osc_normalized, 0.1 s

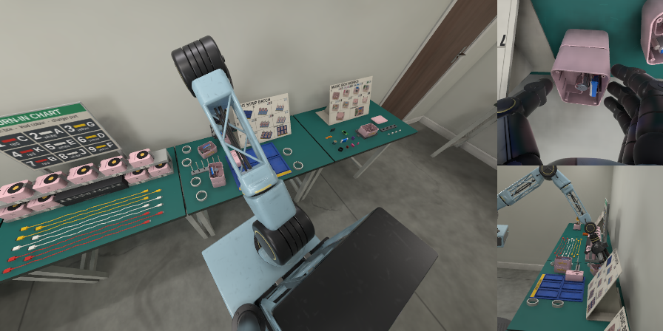R 838 -208 908, 39 -26 -88, 37 92 -11, 88, tips 0 -56 176, 30 55 178, 0 55 178, -30 55 178. Camera 1 160 1696, 49 -34 -80, -57 -82 0

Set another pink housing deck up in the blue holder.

[-0.001, -0.001, -0.024, 0.000, 0.000, 0.000, 0.14, 0.000, 0.000, 0.000, 0.000, -0.016, 0.000, 0.000, 0.014, 0.000, 0.000, 0.015, 0.000]
